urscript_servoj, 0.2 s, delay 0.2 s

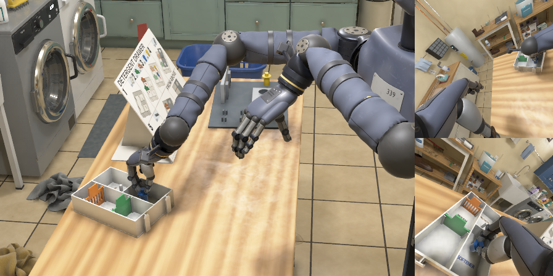R joints 93 27 -114 73 61 -77 107, 673 -246 940, 0 -1 -100, 62 -78 1, 5, tips 15 35 125, 24 57 125, 6 54 126, -10 43 56, -22 42 51. L joints 109 32 -79 118 77 -98 84, 466 65 1202, 0 0 -100, -100 0 0, 96, tips 15 12 123, 21 -106 124, 4 -106 125, -13 -107 122, -28 -104 102. Torso joints 736. Base. Camera 946 1132 1909, -27 -82 -51, -94 34 -4
servoj([1.6183, 0.4745, -1.9896, 1.2805, 1.0619, -1.3387, 1.8710]) # right
rq_move(241) # right
set_thumb([0.015, 0.035, 0.125]) # right
set_index([0.024, 0.057, 0.125]) # right
set_middle([0.006, 0.054, 0.126]) # right
set_ring([-0.010, 0.043, 0.056]) # right
set_little([-0.022, 0.042, 0.051]) # right
servoj([1.8984, 0.5594, -1.3756, 2.0644, 1.3438, -1.7158, 1.4624]) # left
rq_move(0) # left
set_thumb([0.015, 0.012, 0.123]) # left
set_index([0.021, -0.106, 0.124]) # left
set_middle([0.004, -0.106, 0.125]) # left
set_ring([-0.013, -0.107, 0.122]) # left
set_little([-0.028, -0.104, 0.102]) # left
set_torso([0.736])
set_base([0.000, 0.000, 0.0000])

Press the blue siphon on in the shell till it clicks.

servoj([1.5951, 0.4673, -1.9914, 1.2621, 1.0493, -1.3232, 1.8765]) # right
rq_move(255) # right
set_thumb([0.017, 0.045, 0.122]) # right
set_index([0.023, 0.050, 0.123]) # right
set_middle([0.006, 0.050, 0.124]) # right
set_ring([-0.011, 0.043, 0.056]) # right
set_little([-0.021, 0.042, 0.052]) # right
servoj([1.8966, 0.5560, -1.3780, 2.0565, 1.3413, -1.7136, 1.4582]) # left
set_base([0.000, 0.000, -0.0003])
